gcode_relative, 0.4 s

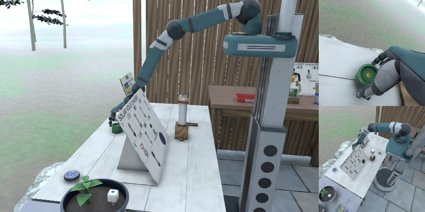R 691 72 37, 1 29 -96, 94 -32 -9, 52, tips 15 1 125, 15 92 126, 6 43 74. Base. Camera 250 1250 561, 16 -94 -31, -98 -18 1

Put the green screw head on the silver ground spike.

G91 G1 X0.0 Y0.0 Z0.0 A0.0 B0.0 C0.0 S33.9
M100 (thumb) 0.0 13.7 -1.0
M100 (index) 0.0 -12.6 -1.0
